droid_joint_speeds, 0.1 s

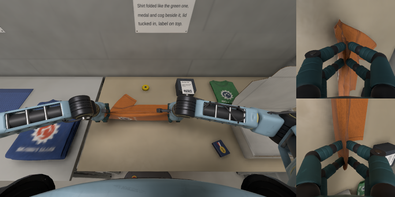R joints 54 47 -81 126 37 -84 78, 417 -128 125, 38 0 -92, 92 0 38, 0, tips 19 -9 129, 19 7 128, -19 10 129, -19 -7 128. L joints 60 69 -88 131 -137 69 71, 417 229 125, 39 0 -92, 92 0 39, 1, tips 19 11 129, 19 -7 128, -19 -8 129, -19 9 129. Torso joints 779. Base. Head 0 54. Camera 126 0 669, 58 0 -81, 0 -100 0

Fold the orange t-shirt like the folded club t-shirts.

[-0.20, 0.05, -0.14, 0.10, -0.29, 0.05, 0.15, 1.00, 0.000, 0.000, 0.000, 0.000, 0.000, 0.000, 0.000, 0.000, 0.000, 0.000, 0.000, 0.000, -0.20, 0.04, -0.12, 0.09, -0.27, -0.04, 0.16, 1.00, 0.000, 0.000, 0.000, 0.000, 0.000, 0.000, 0.000, 0.000, 0.000, 0.000, 0.000, 0.000, 0.000, 0.000, 0.000, 0.00, 0.00, 0.00]
